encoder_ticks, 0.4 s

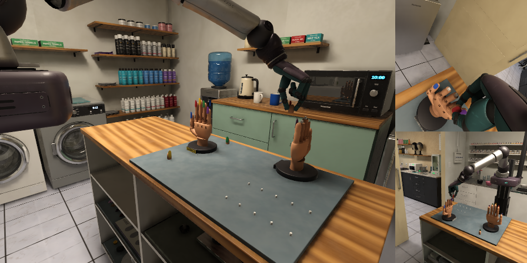R joints -14 66 -42 62 8 41 59, 718 -161 224, -1 0 -100, 43 -90 0, 3, tips 15 33 123, 16 57 125, 7 45 63, -10 42 56, -22 42 51. Torso joints 879. Base. Camera 92 -463 333, 61 74 -29, 77 -64 0
1888,2799,1567,2757,2134,2513,2723,3,15,33,123,16,57,125,7,45,63,-10,42,56,-22,42,51,879,0,0,2048

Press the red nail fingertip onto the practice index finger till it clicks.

1988,2836,1623,2623,2136,2510,2613,0,17,50,118,19,40,118,7,45,63,-11,43,56,-22,42,51,879,0,0,2048
